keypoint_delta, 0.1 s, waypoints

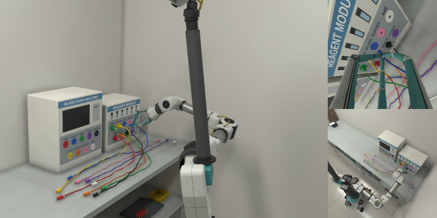R -146 605 2087, -69 59 42, 50 81 -31, 4, tips 0 -8 199, 8 4 199, -8 4 200. Base. Camera 1660, 1 23 97, 100 -6 0

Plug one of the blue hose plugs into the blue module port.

R496502503501503499497496502t500510496i486492494m515492494 B500500500
